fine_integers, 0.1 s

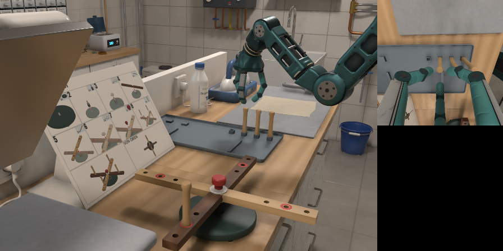R 547 61 139, 0 0 -100, -99 14 0, 34, tips 0 -25 153, 22 13 152, -22 13 152. Base. Camera -286 1013 481, 72 -61 -33, -64 -77 1
54675,6055,13895,-20647,23675,59,3384,0,-2548,15263,2166,1251,15217,-2180,1259,15226,0,0,0

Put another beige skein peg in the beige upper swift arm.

54664,6111,13344,-20644,23668,43,3305,0,-2398,15265,2136,1200,15236,-2124,1207,15235,-4,0,2
